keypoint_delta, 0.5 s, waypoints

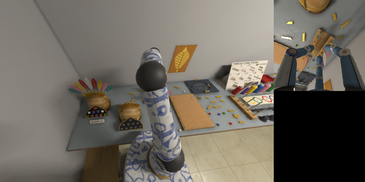R 102 511 536, 0 100 0, -11 0 99, 33, tips 0 -25 146, 21 12 147, -21 12 147. Base. Camera 1610, 0 74 67, 100 0 0

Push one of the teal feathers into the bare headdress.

R488556504501500496499500504t500499501i501500501m499500501 B500500500
